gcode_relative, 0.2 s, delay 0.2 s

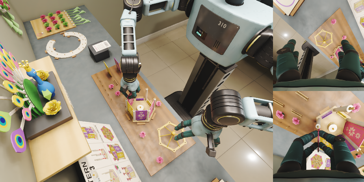R 514 -52 137, 1 -3 -100, -51 86 -4, 0, tips 18 -6 131, 19 7 131, -19 6 131, -19 -7 131. L 441 294 249, 0 0 -100, 74 -67 1, 112, tips 19 66 131, 19 -66 131, -19 -66 131, -19 66 131. Base. Camera 709 322 789, -30 -47 -83, -85 53 0

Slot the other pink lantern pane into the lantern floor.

T1 G91 G1 X0.4 Y-0.8 Z-5.0
T1 M100 (thumb) 0.0 -2.0 0.5
T1 M100 (index) 0.0 3.4 2.6
T1 M100 (middle) 0.0 3.9 2.5
T1 M100 (ring) 0.0 -2.5 1.0
